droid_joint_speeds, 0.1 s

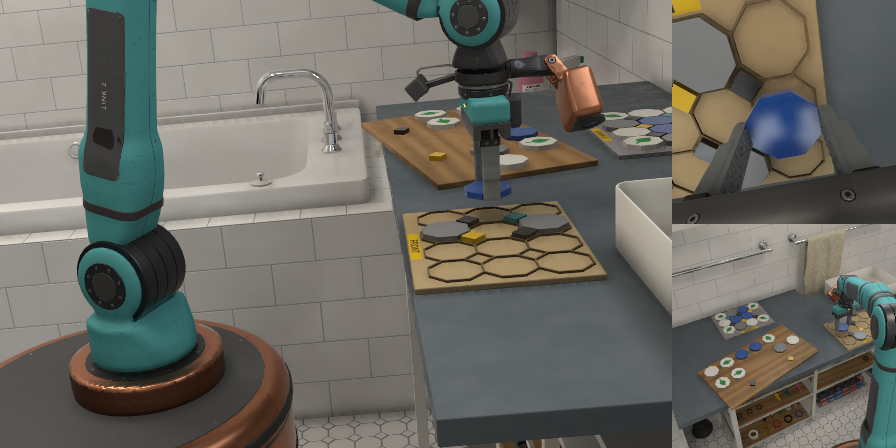R joints 42 5 110 1 65 -26, 517 -412 54, 0 1 -100, 28 96 1, 57. Camera 16 -1504 415, 24 92 -32, 95 -29 -9

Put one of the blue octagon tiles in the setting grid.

[0.18, 0.11, -0.09, 0.00, -0.01, -0.09, 0.57]
